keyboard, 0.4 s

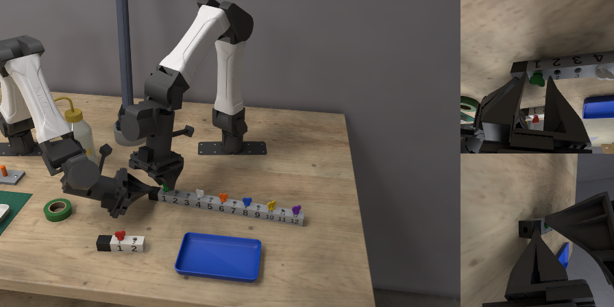R -191 678 832, 87 45 20, 44 -89 9, 0. L -147 667 836, -14 97 -22, 82 -1 -58, 32. Camera 710, 1 57 82, 100 -1 0

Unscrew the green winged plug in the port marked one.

L> d2 r1 s3 e51 l1
